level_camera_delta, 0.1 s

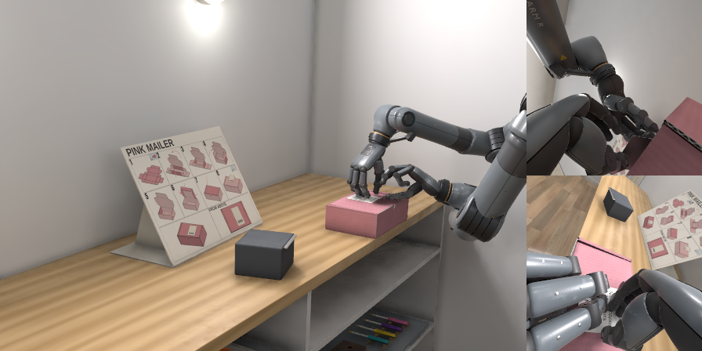R 320 469 1898, 14 99 10, -83 17 -53, 22, tips 16 26 124, 25 64 124, 6 66 124, -14 67 121. L 361 448 1856, -92 38 -4, 38 89 -25, 28, tips 16 -23 124, 25 -67 124, 6 -67 125, -13 -41 66. Base. Camera 1406, 0 22 98, 100 -2 0

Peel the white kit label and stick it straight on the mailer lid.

R494508507501500499506t500500500i501507502m500503501r500500500 L499501501500500500499t500499500i500500500m500500499r500500500 B500500500
